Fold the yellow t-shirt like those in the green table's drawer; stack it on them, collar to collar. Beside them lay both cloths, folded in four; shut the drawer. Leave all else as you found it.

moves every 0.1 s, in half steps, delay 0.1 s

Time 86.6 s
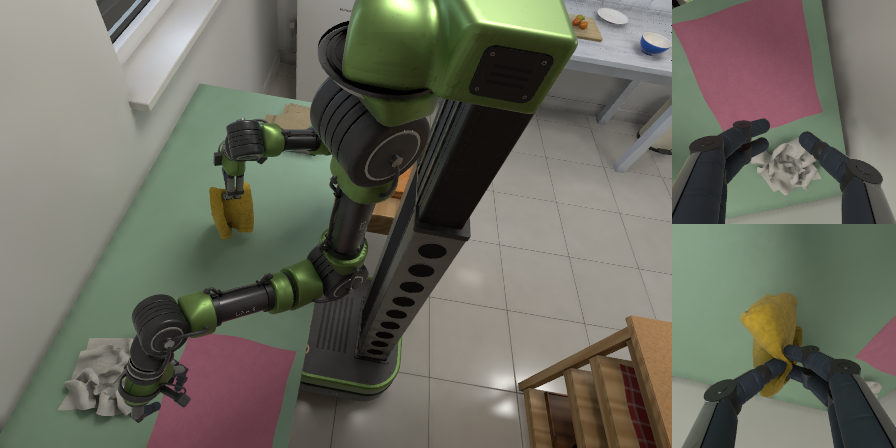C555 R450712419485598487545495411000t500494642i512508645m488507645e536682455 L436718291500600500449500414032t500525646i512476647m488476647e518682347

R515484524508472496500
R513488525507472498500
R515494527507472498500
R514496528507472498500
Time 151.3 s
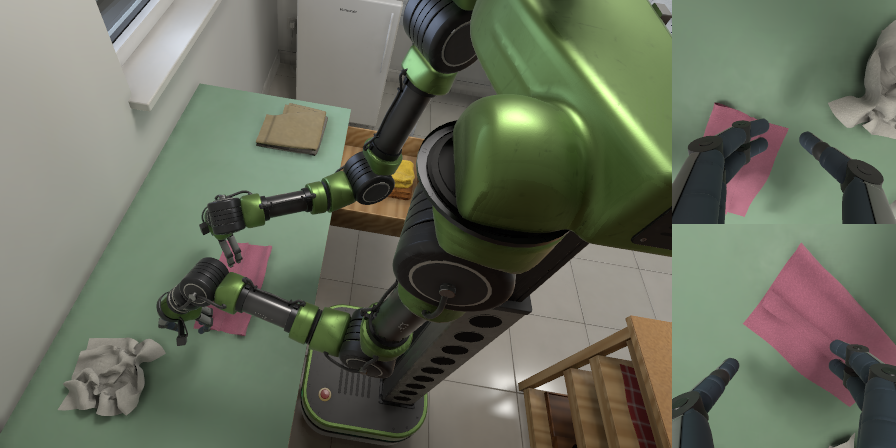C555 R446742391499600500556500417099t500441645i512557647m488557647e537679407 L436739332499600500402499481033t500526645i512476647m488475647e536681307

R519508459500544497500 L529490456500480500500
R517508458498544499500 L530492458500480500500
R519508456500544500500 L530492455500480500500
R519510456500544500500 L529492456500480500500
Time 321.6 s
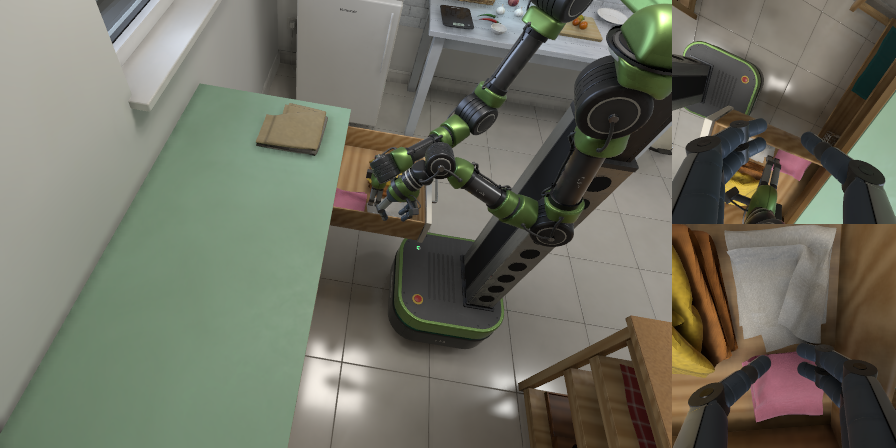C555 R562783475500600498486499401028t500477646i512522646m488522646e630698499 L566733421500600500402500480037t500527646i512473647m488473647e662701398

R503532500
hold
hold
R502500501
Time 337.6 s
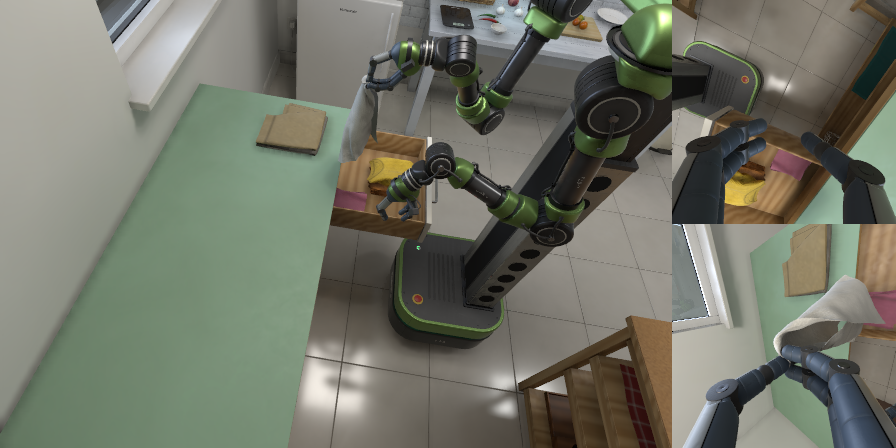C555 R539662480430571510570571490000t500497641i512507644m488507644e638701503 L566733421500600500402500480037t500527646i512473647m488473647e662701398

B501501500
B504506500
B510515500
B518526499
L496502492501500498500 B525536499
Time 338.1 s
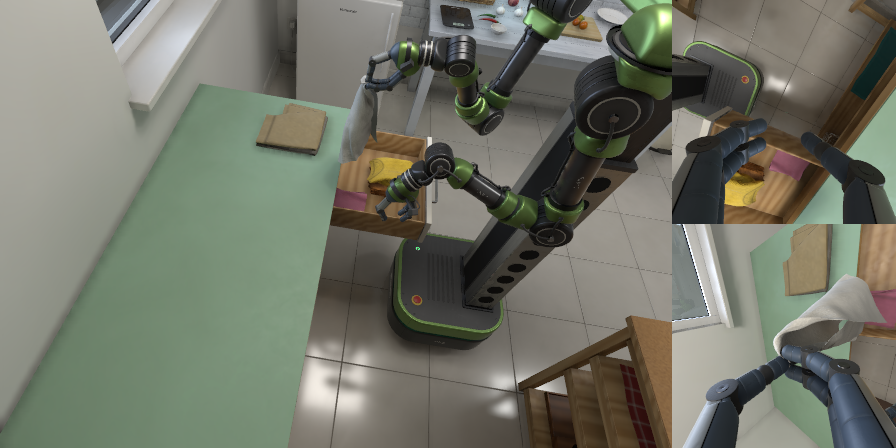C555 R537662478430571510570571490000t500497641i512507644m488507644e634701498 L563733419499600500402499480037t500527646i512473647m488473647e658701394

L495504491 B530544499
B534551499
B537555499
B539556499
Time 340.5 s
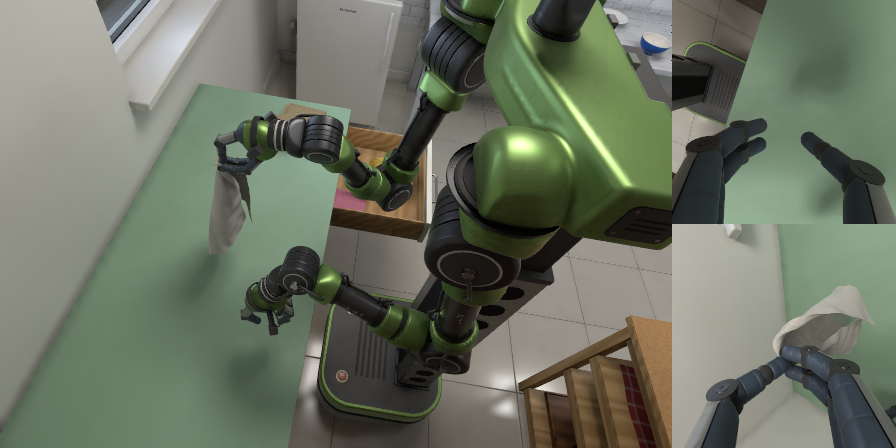C555 R450662393430571511570571489000t500497641i512507644m488507644e546700412 L476733334500600500402500480037t500527646i512473647m488473647e569701308

B541547500
B537542500
B532536500
B526530500
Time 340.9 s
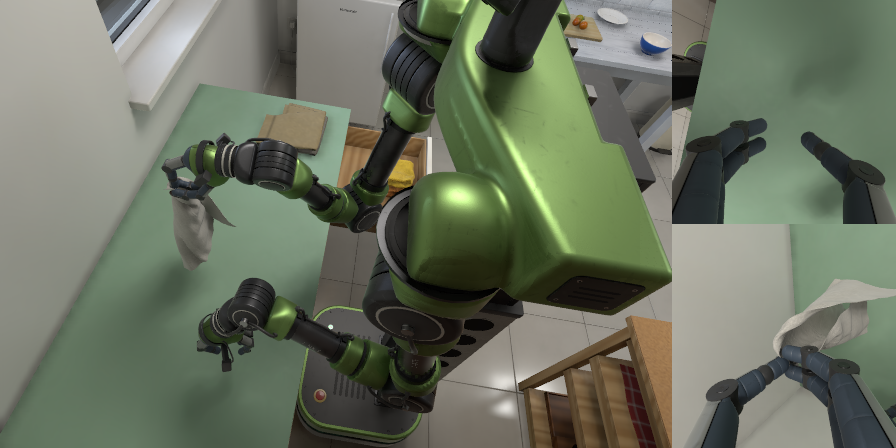C555 R430662376430571511570571490000t500497641i512507644m488507644e528701397 L457734317500600500402500480037t500527646i512473647m488473647e551701293

B520522500
B512514501
B505506501
hold
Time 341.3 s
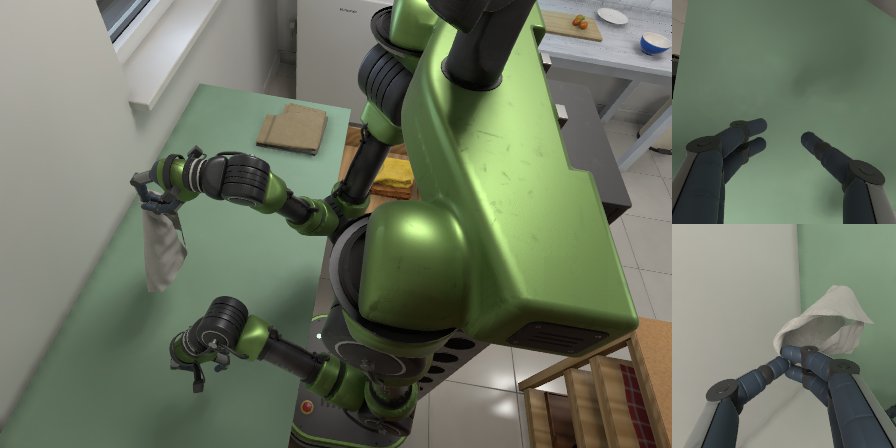C555 R422663369430571511570570490000t500497641i512507644m488507644e522701391 L448734309500600500402500480037t500527646i512473647m488473647e545701287

hold
hold
hold
hold
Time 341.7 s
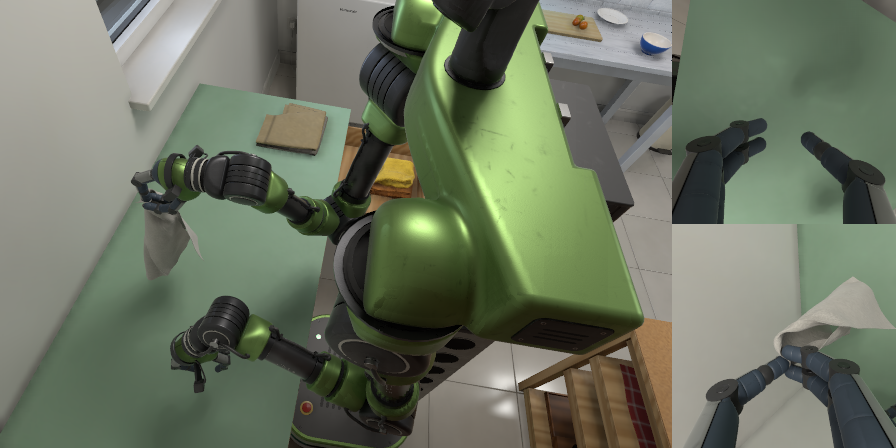C555 R423662370430571511570571489000t500497641i512507644m488507644e522700391 L449733310500600500402500480037t500527646i512473647m488473647e545701287

hold
R504498501
hold
hold
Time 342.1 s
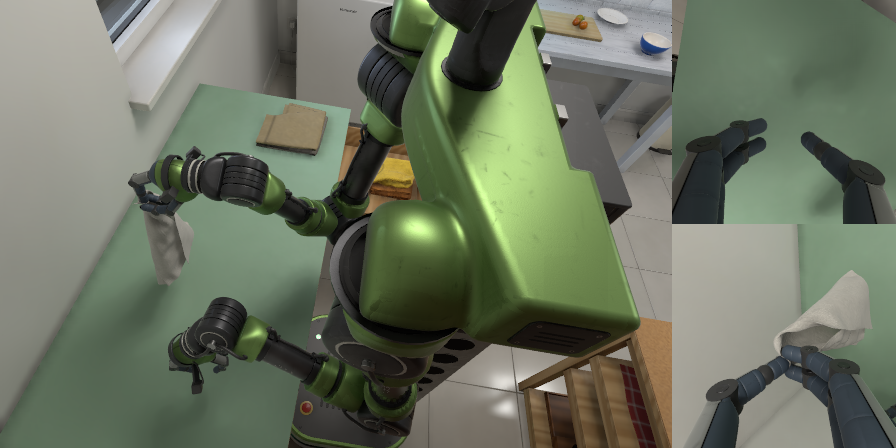C555 R422662369430571511570571490000t500497641i512507644m488507644e522701391 L448734310500600500402500480037t500527646i512473647m488473647e545701287

hold
hold
hold
hold
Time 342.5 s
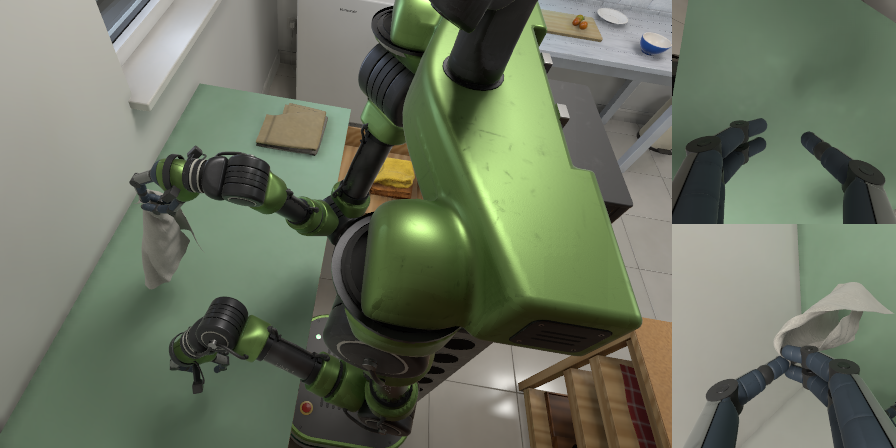C555 R422662369430571511570571490000t500497641i512507644m488507644e522701391 L449733310500600500402500480037t500527646i512473647m488473647e545701287

hold
hold
hold
hold
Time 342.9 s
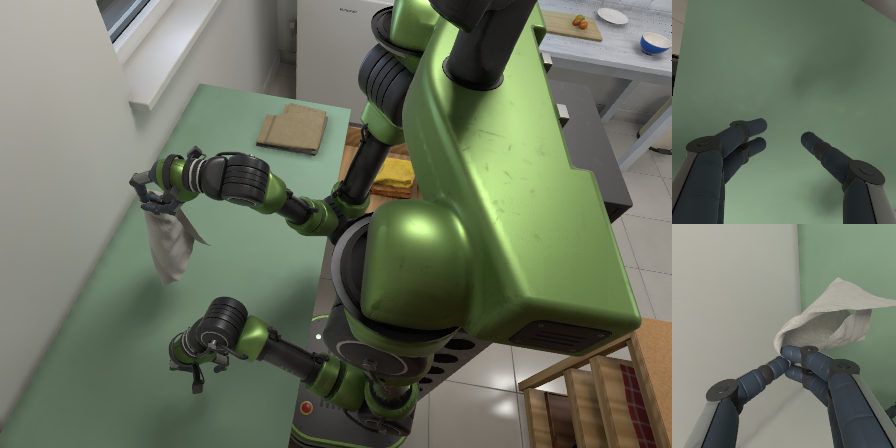C555 R423662369430571511570571490000t500497641i512507644m488507644e522701391 L449733310500600500402500480037t500527646i512473647m488473647e545701287

hold
hold
hold
hold
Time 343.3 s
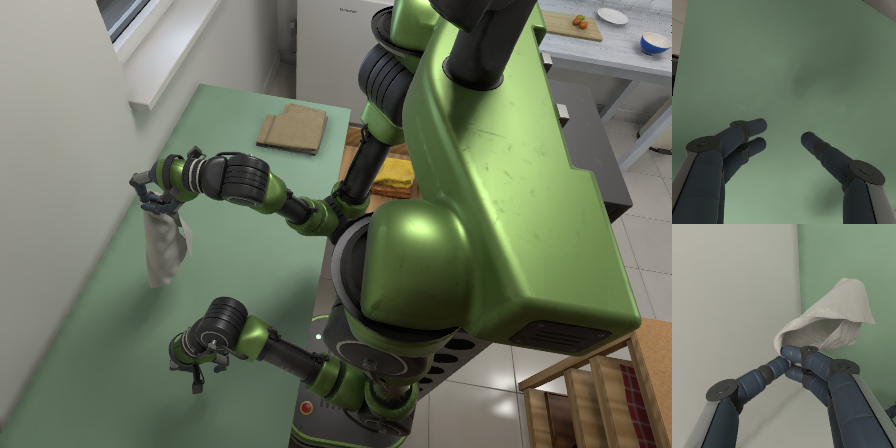C555 R422662369430571511570571490000t500497641i512507644m488507644e522701391 L449733310500600500402500480037t500527646i512473647m488473647e545701287

hold
hold
hold
hold
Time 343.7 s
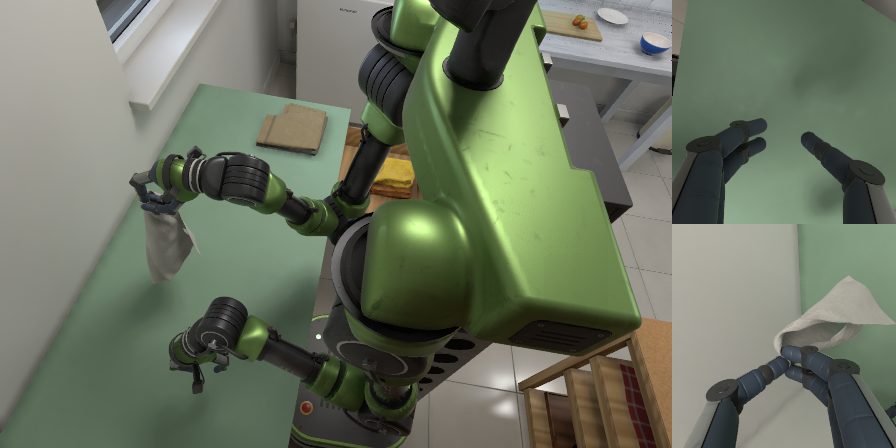C555 R423662369430571511570571490000t500497641i512507644m488507644e522701391 L449733310500600500402500480037t500527646i512473647m488473647e545701287

hold
hold
hold
hold
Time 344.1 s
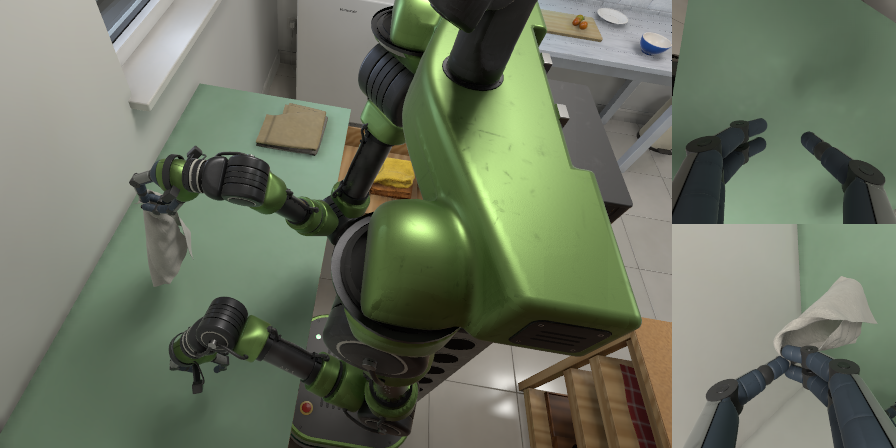C555 R422662369430571511570571490000t500497641i512507644m488507644e522701391 L449733310500600500402500480037t500527646i512473647m488473647e545701287

hold
hold
hold
hold
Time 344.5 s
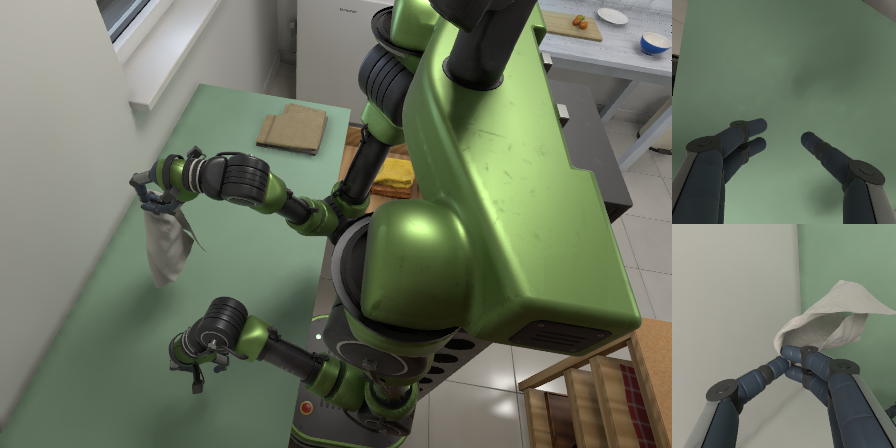C555 R422662369430571511570571490000t500497641i512507644m488507644e522701391 L449733310500600500402500480037t500527646i512473647m488473647e545701287

hold
hold
hold
hold
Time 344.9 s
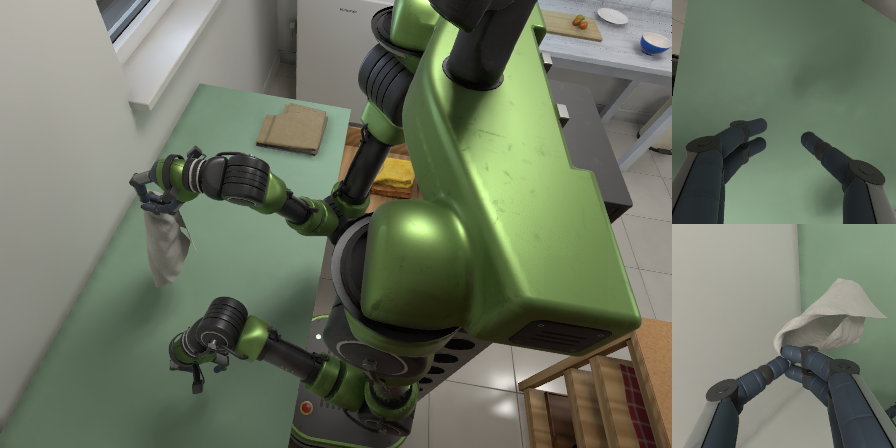C555 R422662369430571511570571490000t500497641i512507644m488507644e522701391 L449733310500600500402500480037t500527646i512473647m488473647e545701287

hold
hold
hold
hold
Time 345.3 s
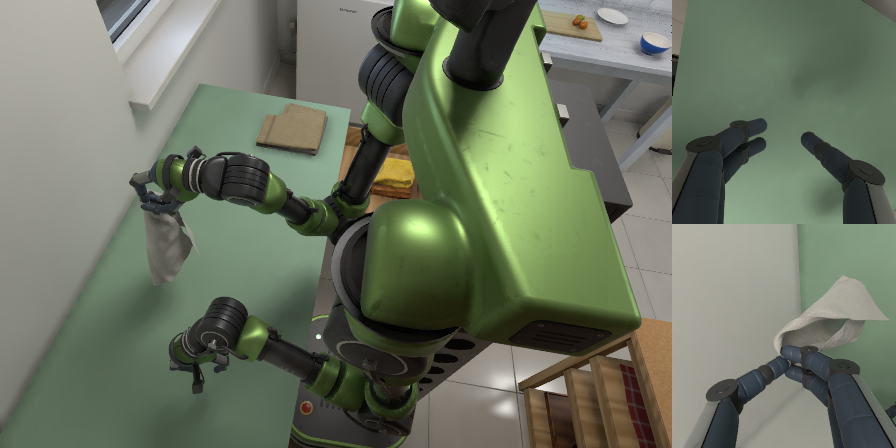C555 R422662369430571511570571490000t500497641i512507644m488507644e522701391 L449733310500600500402500480037t500527646i512473647m488473647e545701287

hold
hold
hold
hold
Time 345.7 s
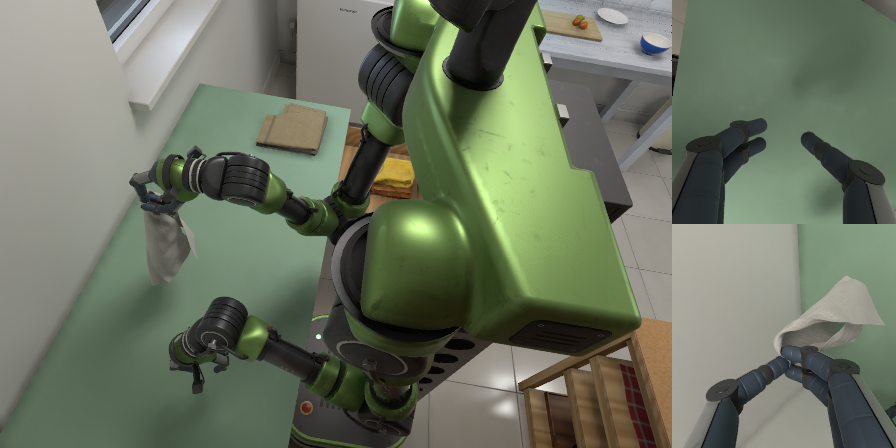C555 R422662369430571511570571490000t500497641i512507644m488507644e522701391 L449733310500600500402500480037t500527646i512473647m488473647e545701287

hold
hold
hold
hold
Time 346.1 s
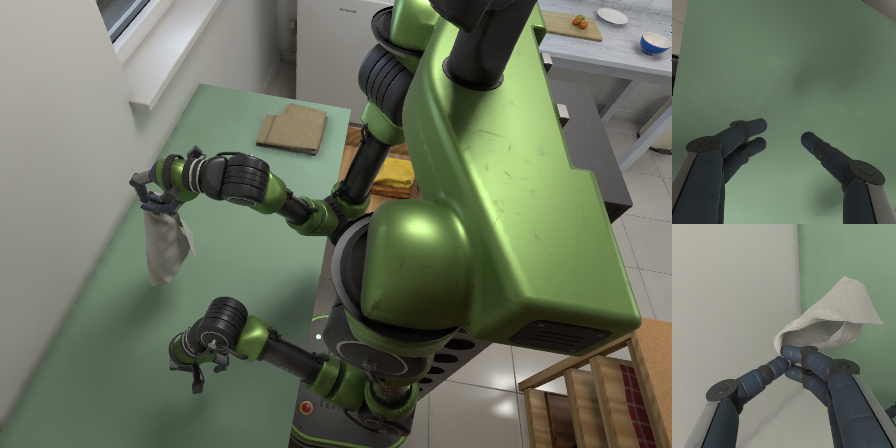C555 R422662369430571511570571490000t500497641i512507644m488507644e522701391 L449733310500600500402500480037t500527646i512473647m488473647e545701287

R502500501
R495512504500500497500
R484526508
R472544514499502492500
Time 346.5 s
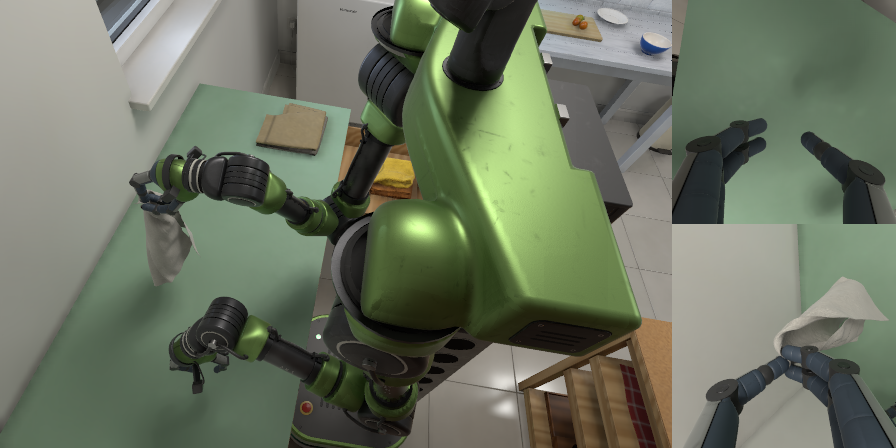C555 R422663370431571511570570489000t500497641i512507644m488507644e522701392 L449733310500600500402500480037t500527646i512473647m488473647e545701287

R466556522497504490500
R474560538499508489500
R484558553499510489500
R496552570499512489500
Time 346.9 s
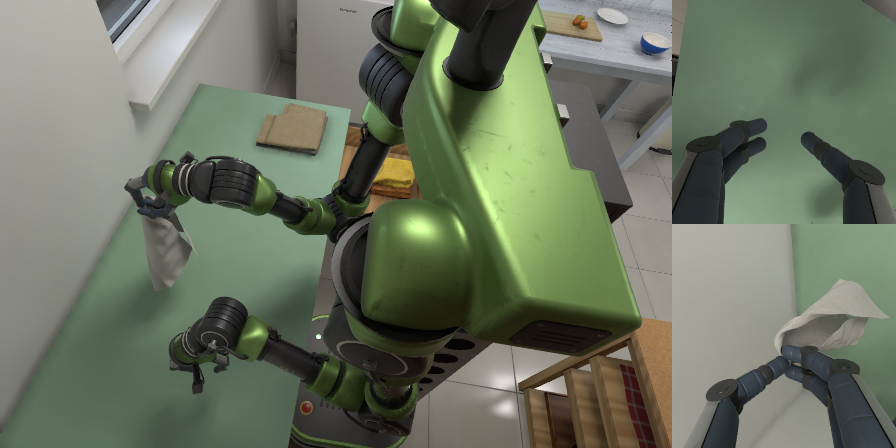C555 R417672373435575512574566487000t500497641i512507644m488507644e523701394 L449733310500600500402500480037t500527646i512473647m488473647e545701287

R502548582497514488500
R504548586497514488500
R506548588497514488500
R508552582497516488500
